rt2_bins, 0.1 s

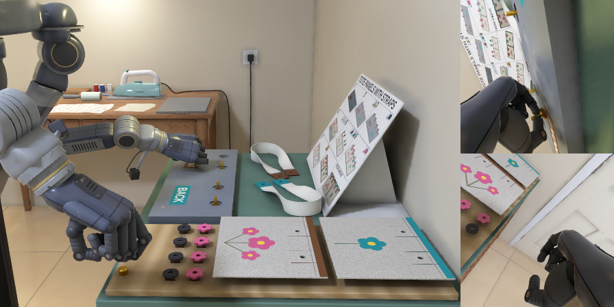R 373 -438 127, 0 0 -100, 100 0 0, 12, tips 17 27 106, 18 66 108, 6 43 74, -10 40 66, -22 39 60. L 415 291 31, 35 79 -50, -91 41 0, 0, tips 18 -36 106, 19 -54 108, 6 -43 68, -10 -41 60, -21 -40 54. Base. Camera 567 -1020 473, -5 95 -30, 100 4 -1

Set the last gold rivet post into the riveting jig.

0 128 128 128 128 128 128 222 128 128 128 128 128 128 128 128 128 128 128 128 128 128 128 128 128 128 128 128 128 255 128 129 128 128 127 128 128 128 128 128 128 128 128 128 128 128 128 128
